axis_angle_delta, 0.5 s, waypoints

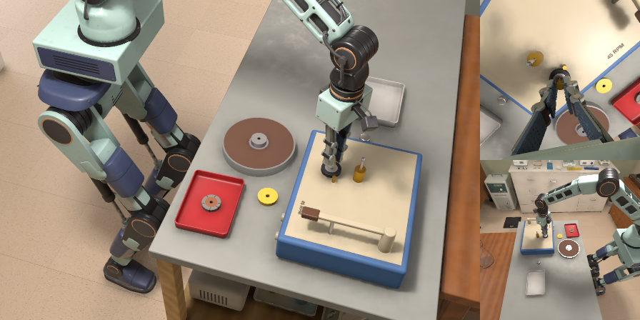R 621 -162 910, 0 -1 -100, -50 -87 0, 14. Base. Camera 667 -1010 1822, -19 64 -75, 95 30 1

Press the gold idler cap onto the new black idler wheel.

position: 0.1 -0.1 -1.1; rotation: 0.95 -0.28 0.17 0.1; gripper: 0.7
base: 0.0 0.0 0.0
